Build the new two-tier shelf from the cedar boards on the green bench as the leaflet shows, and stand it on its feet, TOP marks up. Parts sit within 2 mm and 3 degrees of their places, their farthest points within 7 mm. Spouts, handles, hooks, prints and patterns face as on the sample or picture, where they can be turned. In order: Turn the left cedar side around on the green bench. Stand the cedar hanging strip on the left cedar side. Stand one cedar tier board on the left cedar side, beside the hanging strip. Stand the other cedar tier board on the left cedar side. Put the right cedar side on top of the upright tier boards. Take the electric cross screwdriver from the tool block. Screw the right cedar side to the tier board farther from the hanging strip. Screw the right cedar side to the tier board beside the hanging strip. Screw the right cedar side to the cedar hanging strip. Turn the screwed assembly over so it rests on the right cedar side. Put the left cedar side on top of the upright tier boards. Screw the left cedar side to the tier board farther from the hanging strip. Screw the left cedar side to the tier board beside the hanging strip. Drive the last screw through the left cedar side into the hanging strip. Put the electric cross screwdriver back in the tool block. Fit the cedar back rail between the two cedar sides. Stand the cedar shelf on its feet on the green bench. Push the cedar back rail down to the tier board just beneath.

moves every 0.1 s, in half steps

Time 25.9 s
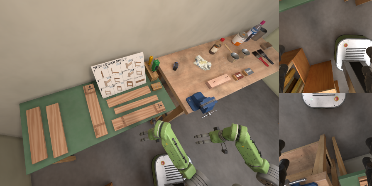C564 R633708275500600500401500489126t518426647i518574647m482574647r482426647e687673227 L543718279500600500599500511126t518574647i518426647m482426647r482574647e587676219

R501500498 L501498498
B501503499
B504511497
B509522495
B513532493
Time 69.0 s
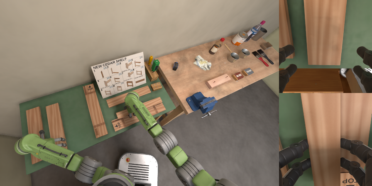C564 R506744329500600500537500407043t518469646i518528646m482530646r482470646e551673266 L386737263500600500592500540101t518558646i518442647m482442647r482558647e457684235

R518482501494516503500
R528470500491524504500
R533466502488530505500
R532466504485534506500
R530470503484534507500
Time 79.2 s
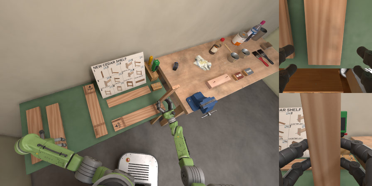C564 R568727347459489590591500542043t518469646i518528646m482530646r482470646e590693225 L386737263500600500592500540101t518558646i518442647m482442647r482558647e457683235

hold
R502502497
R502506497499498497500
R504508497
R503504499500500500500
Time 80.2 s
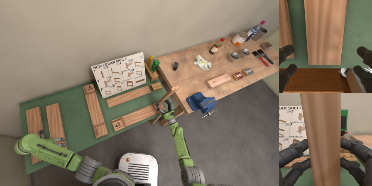C564 R568728345458490590591500542043t518469646i518528646m482530646r482470646e590693224 L386737262500600500592500540101t518558646i518442647m482442647r482558647e457683235

hold
R502500501493500501500
R501498507487500499500
R499500513485500498500
R501502514485500498500
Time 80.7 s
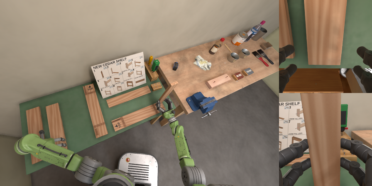C564 R568728347458497591591502542043t518469646i518528646m482530646r482470646e590691225 L386737263500600500592500540101t518558646i518442647m482442647r482558647e457683235

R502502508
R502502501
hold
hold
R503498495504500500500
R505494491510500503500
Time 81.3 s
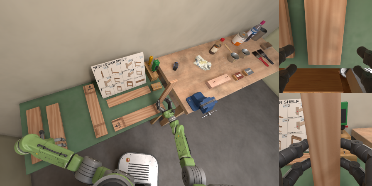C564 R568728348458499591591503542043t518469646i518528646m482530646r482470646e590689225 L386737262500600500592500540101t518558646i518442647m482442647r482558647e457683235

R505494491514500503500
R504496493515500502500
R503498495513500501500
R501502494511500501500
R502502497
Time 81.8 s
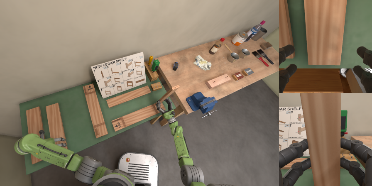C564 R568728347458489590591500542043t518469646i518528646m482530646r482470646e591694225 L386737263500600500592500540101t518558646i518442647m482442647r482558647e457683235

R502504497
R501502498
R501504498
hold
hold
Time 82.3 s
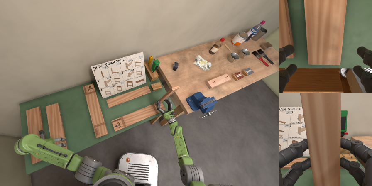C564 R568729347458488590591500542043t518469646i518528646m482530646r482470646e591695226 L386737262500600500592500540101t518558646i518442647m482442647r482558647e457683235

hold
R500504496
R498504495498500499500
R499506493
hold
R501508494
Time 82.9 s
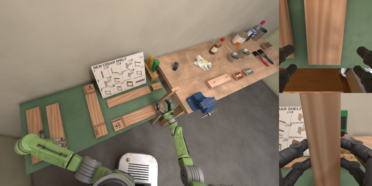C564 R568729346458488590591499542043t518469646i518528646m482530646r482470646e590695225 L386737262500600500592500540101t518558646i518442647m482442647r482558647e457683235

R502508492
R502508492
R502506492
R501506494
hold
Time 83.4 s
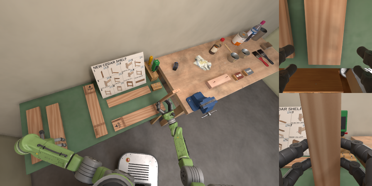C564 R568729346458488590591499542043t518469646i518528646m482530646r482470646e590695225 L386737262500600500592500540101t518558646i518442647m482442647r482558647e457683235

R500506496
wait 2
R499504497
R500500500
R500498500
R500498500
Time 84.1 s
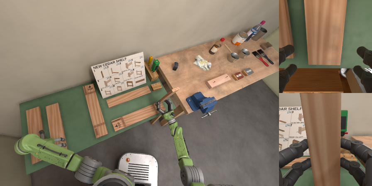C564 R568729346458488590591500542043t518469646i518528646m482530646r482470646e590695225 L386737263500600500592500540101t518558646i518442647m482442647r482558647e457683235

R501498498498500499500
hold
hold
hold
R501498498
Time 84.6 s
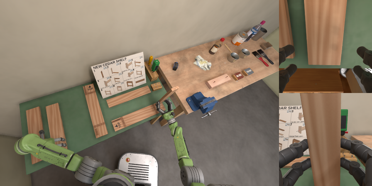C564 R568729346458489590591500542043t518469646i518528646m482530646r482470646e590694224 L386737263500600500592500540101t518558646i518442647m482442647r482558647e457683235

hold
R502500497
R503502495498500499500
R503502495
R503502495497500501500
R502502501493500501500
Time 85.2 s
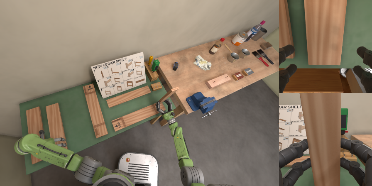C564 R568729346458490590591500542043t518469646i518528646m482530646r482470646e590694224 L386737263500600500592500540101t518558646i518442647m482442647r482558647e457683235

R502502508488500500500
R500502512487500499500
R501504510486500497500t500526491i500461483m500460482r500540482
R502504505489500499500e501482510 Le500502500
R502506501
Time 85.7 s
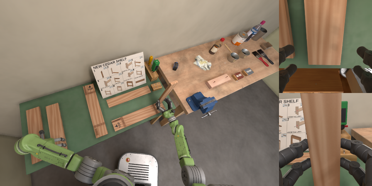C564 R568729349458500591591503542043t519469646i518528646m482529646r482470646e590690226 L386737262500600500592500540101t518558646i518442647m482442647r482558647e457684235

hold
hold
hold
R502506497498500499500t500520495i500469489m500468488r500532488
R501506498497500498500t500513497i500478494m500477493r500524493
Rt500509498i500484496m500482495r500518495
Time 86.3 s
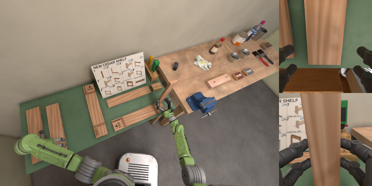C564 R567729349458501591591503542044t519469646i518528646m482530646r482470646e590689226 L386737262500600500592500540101t518558646i518442647m482442647r482558647e457684235

Rt500507499i500488497m500486496r500514496
Rt500505499i500491498m500489497r500511497
Rt500504500i500493499m500492498r500510498
Rt500503500i500495500m500494499r500507499
Rt500502500i500496500m500495500
Ri500496499m500495499r500506499
Rt499501499i500496499m500496499r500505499
Ri500497499
hold
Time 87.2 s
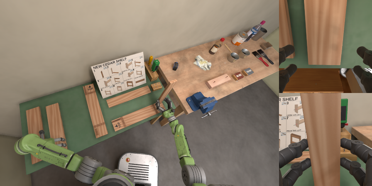C564 R567730349458502591591504542047t518467646i518530646m482531646r482469646e590689226 L386737263500600500592500540101t518558646i518442647m482442647r482558647e457684235

Rt500501500
Ri500498500m500497500r500503500
Ri500499500m500499500r500501500
Rt500499500i500501500m500501500r500499500
Ri500501500m500501500r500499500
Rt500497500i500502500m500502500r500498500
Ri500502500m500502500r500498500
Rt500499500
Ri500504500m500502500r500497500
Rm500502500r500498500
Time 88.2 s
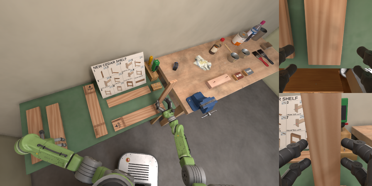C564 R567730349458502591591503542054t518464646i518534647m482535646r482465647e590689226 L386737263500600500592500540101t518558646i518442647m482442647r482558647e457684235

hold
hold
R511498481t500497500i500503500m500503500r500497500
R519496462t500495500i500505500m500505500r500495500
R521494454
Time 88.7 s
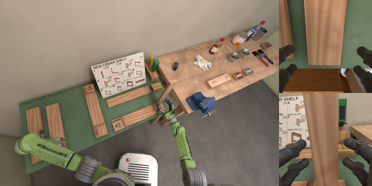C564 R569730345458502591591503542060t518462646i518538647m482537646r482462647e590689223 L386737263500600500592500540101t518558646i518442647m482442647r482558647e457684235

R519492458
R512496475
hold
R503500499
hold
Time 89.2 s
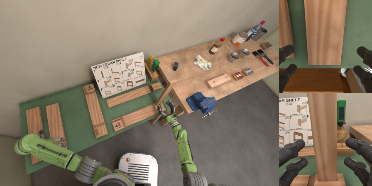C564 R571730340458502591591503542065t518459646i518540647m482540646r482460647e590688218 L386737262500600500592500540101t518558646i518442647m482442647r482558647e457684235

hold
hold
R507490495505494503500t500501500i500499500 L495500509
R511480492509486508500 L486502524
R514470492515480511500 L478504538
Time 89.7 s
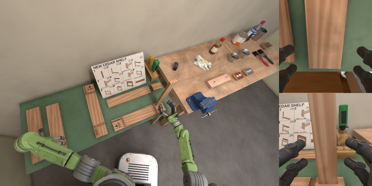C564 R573727339452496588588504548064t518460646i518540647m482540646r482460647e591688219 L384738266500600500592500540101t518558646i518442647m482442647r482558647e455683237

R518464489517478514500 L477504545
R520460488519474515500 L480502539
R519460486521474516500e517508539 L485500531
R521458487521474516500 L494498515
R521458487522472514500
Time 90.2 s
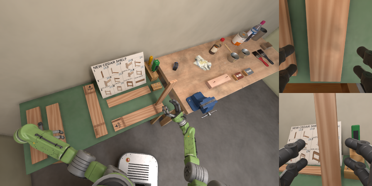C564 R577715336436474572574506567063t518460646i518540647m482540646r482460647e595691228 L379739274501600500592500540101t518558646i518442647m482442647r482558647e449681242

R519456486522472514500
R522456485519474515500
R537452484515478511500
R555450480509486505500
R575456478497500498500
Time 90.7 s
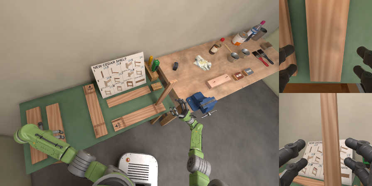C564 R587703331427460556560503580063t518460646i518540647m482540646r482460647e601692236 L379739274500600500592500540101t518558646i518442647m482442647r482558647e449681242

R589464477485514489500
R593468477479520484500
R592468478478522483500
R593470481478522483500
R593472481478522483500e500484475
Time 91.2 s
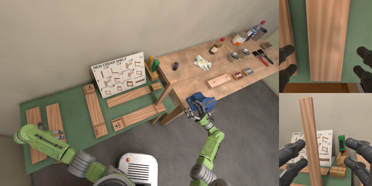C564 R609696327434481573573507568063t518460646i518540647m482540646r482460647e602686226 L379739274500600500592500540101t518558646i518442647m482442647r482558647e449681242

R593472481478522483500e500492479
R591470480478522483500e502500485 L501498498e500500500
R591470480478522483500e508504491 Le496500503
R591470480478524483500e514498496
R591470480478524483500
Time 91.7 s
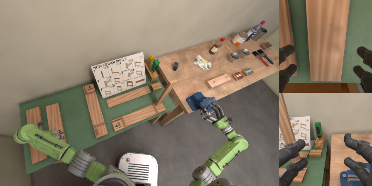C564 R637689322452510587588506548063t518460646i518540647m482540646r482460647e604685223 L379739274500600500592500540101t518558646i518442647m482442647r482558647e449681242

R590470482478522483500
R589472481478522483500
R585474484478522486500
R568478485482518487500
R550484489487512490500 L501498498
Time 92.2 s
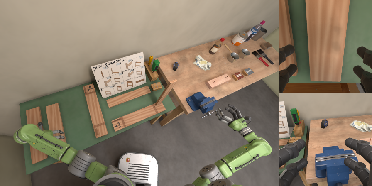C564 R658683318470532590595501531063t518460646i518540647m482540646r482460647e611679225 L379739274500600500592500540101t518558646i518442647m482442647r482558647e449681242

R527490492494506494500
R509496496
hold
R499500497500502500500
hold
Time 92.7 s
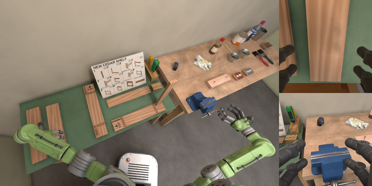C564 R660682318473534590596500529063t518460646i518540647m482540646r482460647e612678225 L379739274500600500592500540101t518558646i518442647m482442647r482558647e449681242

R501500498500500500500
hold
hold
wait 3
R499500497
hold
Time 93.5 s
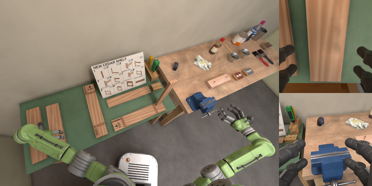C564 R660683318473534590596500529063t518460646i518540647m482540646r482460647e612678225 L379739274500600500592500540101t518558646i518442647m482442647r482558647e449681242

hold
hold
Re498488499 L501516498e502496501
Re498486499 L503536499e502506501
R500500496 L504552500
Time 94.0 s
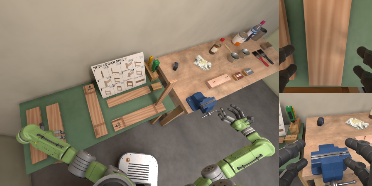C564 R660682318473534590596500529063t518460646i518540647m482540646r482460647e612676225 L380742274500600500592500540101t518558646i518442647m482442647r482558647e449681242

L503558499
L501548498499498502500
L501538498
L504530497
L502522497
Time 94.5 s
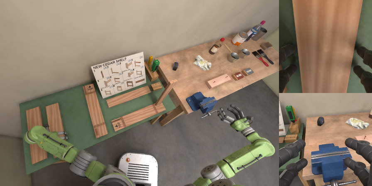C564 R660683318473534590596500529063t518460646i518540647m482540646r482460647e611677225 L380756275500600499591500541101t518558646i518442647m482442647r482558647e449686242

L501512498
L501504498
hold
hold
Lt500494500i500506500m500505500r500494500
hold
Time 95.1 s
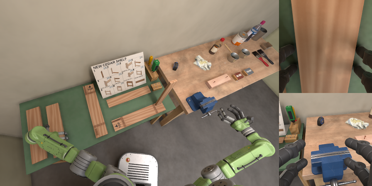C564 R660683317473534590596500529063t518460646i518540647m482540646r482460647e611677225 L380756274500600499591500541099t518557646i518442646m482442646r482559646e449686242

Lm500505500
Li500506500m500506500r500493500
Li500506501r500493501
Li500506501m500506501r500493501
Lt500497501i500506501m500506501r500493501
Lt500497500m500501500
Lt500501500i500505500r500498501
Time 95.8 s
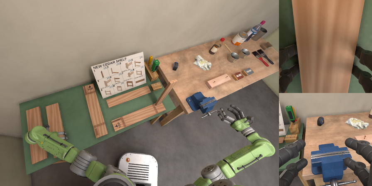C564 R660683317473534590596500529063t518460646i518540647m482540646r482460647e611677225 L380756275500600499591501541087t518552647i518449647m482449647r482552646e449686242

Lt500500499i500502500m500502500r500497501
Lt500488500i500518499m500519499r500481500
Lt500475498i500535495m500535495r500463495
Lt500468496i500546490m500546490r500451490
hold
Lt500469496
Lm500544490r500454490
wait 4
L501492498
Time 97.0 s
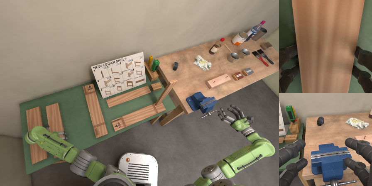C564 R660683317473534590596500529063t518460646i518540647m482540646r482460647e611677225 L380756275500600499591500541082t518550646i518452646m482452646r482550646e449686242

L501468498
L503434504503502499500
L509410512505504498500
L520408530514510496500
L533428551525516493500
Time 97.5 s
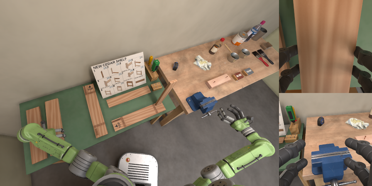C564 R660683318473534590596500529063t518460646i518540647m482540646r482460647e611677225 L383738279502600506593496536082t518550646i518452646m482452646r482550646e451681242

L542450565530520492500
L547464568532524493500
L551470568532524493500
L552474566532524493500
L553474564533524494500
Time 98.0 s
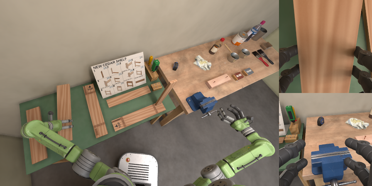C564 R660683318473534590596500529063t518460646i518540647m482540646r482460647e611677225 L396731298513595530598483513082t518550646i518452646m482452646r482550646e455679242

L557476562533524494500
L562478560532524493500
L563480559532526493500
L564480557533524494500
L568484554533524494500
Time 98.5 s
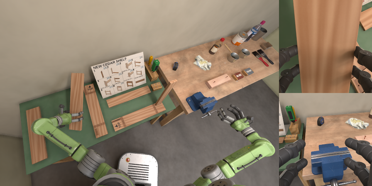C564 R660683318473534590596500529063t518460646i518540647m482540646r482460647e611677225 L413726315527582550596478485082t518550646i518452646m482452646r482550646e460681242

L572484552532524493500
L574484548532524493500
L577484548533522491500
L578486544534522492500
L582486542534522492500
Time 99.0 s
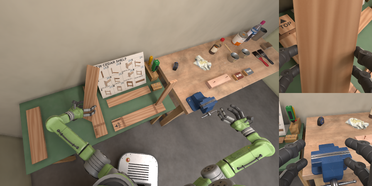C564 R660683318473534590596500529063t518460646i518540647m482540646r482460647e611677225 L434722329544564564589480459082t518550646i518452646m482452646r482550646e466685241

L586484539534520489500
L589484534534518489500
L593486531534518489500
L597486527533518486500
L601484525534518485500
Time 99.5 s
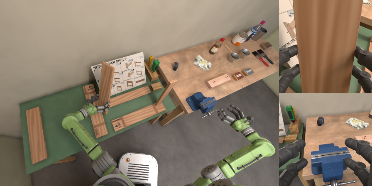C564 R660683318473534590596500529063t518460646i518540647m482540646r482460647e611677225 L459718338560539570579486440082t518550646i518452646m482452646r482550646e474690240

L604486519534518485500
L606486516532516484500
L608490512528514483500
L609492506526514482500
L609494502524514481500
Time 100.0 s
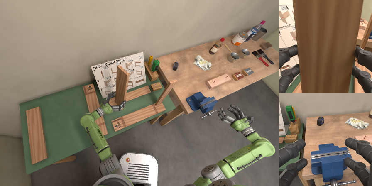C564 R660683318473534590596500529063t518460646i518540647m482540646r482460647e611677225 L488714342573511567568493427082t518550646i518452646m482452646r482550646e482695236

L609496497520512484500
L610500495518512485500
L611502491515514486500
L610506488511516488500
L609508486509516491500
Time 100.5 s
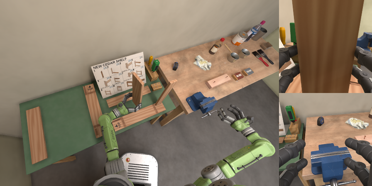C564 R661683318473534590596500529063t518460646i518540647m482540646r482460647e611677225 L518715341581493558558496419082t518550646i518452646m482452646r482550646e488699233

L608510483506516494500
L608510480504518497500
L606512479504520500500
L606514479504520500500
L596522485503516502500
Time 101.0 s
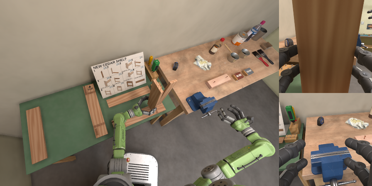C564 R661683318473534590596500529063t518460646i518540647m482540646r482460647e611677225 L547718336589490544544498410082t518550646i518452646m482452646r482550646e491702234

L576528499502510501500
L551532508
L528530507
L511520504
L503508499
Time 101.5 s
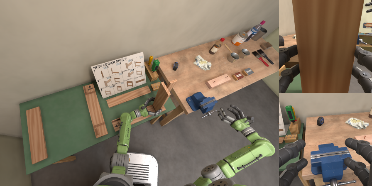C564 R661683318473534590596500529063t518460646i518540647m482540646r482460647e611677225 L557725338591490541541499409082t518550646i518452646m482452646r482550646e493703240

hold
hold
hold
hold
L497498498
hold
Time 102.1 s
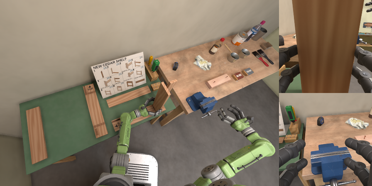C564 R661683318473534590596500529063t518460646i518540647m482540646r482460647e611677225 L557726337591490541541499409082t518550646i518452646m482452646r482550646e493703240

L497498498
hold
hold
L497504501503500499500
L497510505
L498506503503500499500
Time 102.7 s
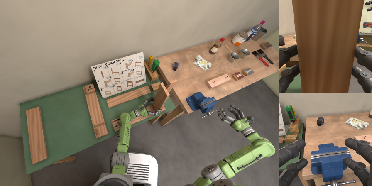C564 R661683318473534590596500529063t518460646i518540647m482540646r482460647e611677225 L556727338590489541541500409082t518550646i518452646m482452646r482550646e493703241

L497500501
hold
hold
L499496497
hold
hold
L499498497
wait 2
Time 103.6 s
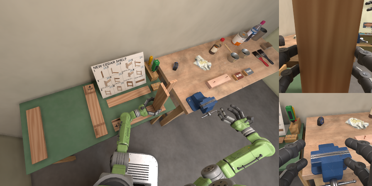C564 R661683318473534590596500529063t518460646i518540647m482540646r482460647e611677225 L556727338590489541541500409082t518550646i518452646m482452646r482550646e493703242

hold
L498500499
L498504499499500497500
L498506499
L498504499
L497500498
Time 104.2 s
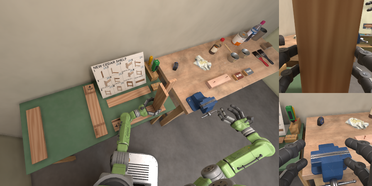C564 R661683318473534590596500529063t518460646i518540647m482540646r482460647e611677225 L556729338590488541541499409082t518550646i518452646m482452646r482550646e493704243

L494500494
L494500494
L493500496
hold
L495500497499500502500
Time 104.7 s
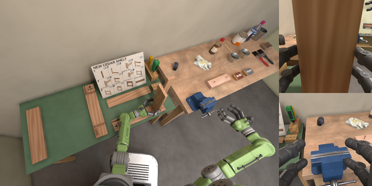C564 R661683318473534590596500529063t518460646i518540647m482540646r482460647e611677225 L555729338590488541541499409082t518550646i518452646m482452646r482550646e493704242

L503496499497500505500
L508496502496500511500
L511496504495500513500
L511498504495500513500
L508498502495500509500
